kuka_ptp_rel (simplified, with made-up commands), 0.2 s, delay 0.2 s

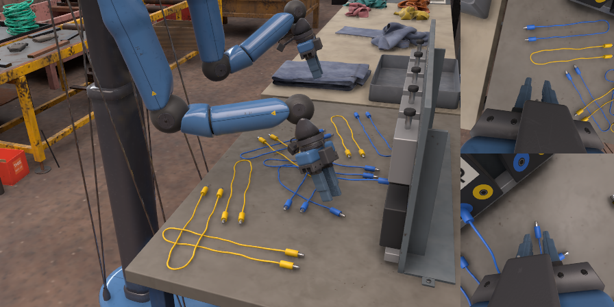R joints -18 9 89 -21 -77 46, 573 -136 52, 45 -22 -87, -45 -89 0, 24. L joints 42 1 123 14 -106 -31, 407 440 168, 38 3 -93, 9 -100 0, 24. Torso joints 775. Base. Camera 732 -1136 681, -35 82 -46, 93 37 -4

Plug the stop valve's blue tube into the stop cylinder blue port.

R: PTP_REL {A1 0.31, A2 0.88, A3 -3.05, A4 -0.11, A5 1.45, A6 0.82}
